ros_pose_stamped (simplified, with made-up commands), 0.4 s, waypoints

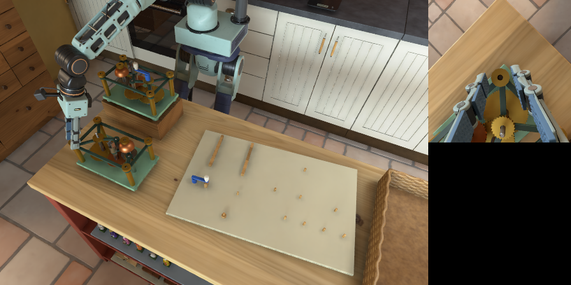R 754 -113 964, 29 -17 -94, -51 -86 0, 38. Base. Camera 1120 558 1703, -58 -26 -77, -42 91 1
pose: {position: {x: 0.7542, y: -0.1133, z: 0.9641}, orientation: {x: 0.949, y: -0.263, z: 0.166, w: 0.044}}
gripper: {position: 0.0376}
base: {forward: 0.0000, left: 0.0000, turn_left: 0.000}

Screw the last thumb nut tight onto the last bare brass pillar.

pose: {position: {x: 0.7545, y: -0.1178, z: 0.9641}, orientation: {x: 0.972, y: 0.159, z: 0.170, w: -0.028}}
base: {forward: 0.0000, left: 0.0002, turn_left: 0.000}
